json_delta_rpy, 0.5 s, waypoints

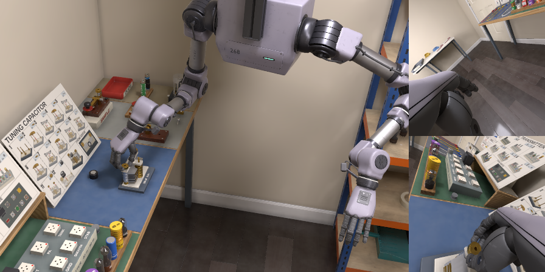R 370 -345 105, 0 1 -100, 91 -43 -1, 18, tips 16 31 124, 22 64 125, 5 64 125, -12 41 58, -27 39 53. L 328 450 127, 0 0 -100, -100 0 0, 96, tips 15 12 123, 26 -105 124, 5 -106 125, -16 -106 122, -40 -102 103. Base. Camera 1492 469 1158, -76 -34 -56, -43 90 4

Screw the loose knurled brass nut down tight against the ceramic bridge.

{"right": {"position": {"x": -0.2, "y": -2.2, "z": -0.3}, "rotation": {"roll": -0.5, "pitch": 0.2, "yaw": -63.6}, "grip": 0.04, "thumb": {"thumb_x": 0.1, "thumb_y": 8.8, "thumb_z": -2.5}, "index": {"index_x": -0.5, "index_y": -6.0, "index_z": -1.4}, "middle": {"middle_x": 0.0, "middle_y": -4.4, "middle_z": -1.4}, "ring": {"ring_x": 0.1, "ring_y": 0.4, "ring_z": -0.9}, "little": {"little_x": 0.1, "little_y": 0.4, "little_z": -0.9}}, "left": {"position": {"x": 0.0, "y": -0.7, "z": -0.2}, "rotation": {"roll": -0.1, "pitch": 0.0, "yaw": 0.0}}}
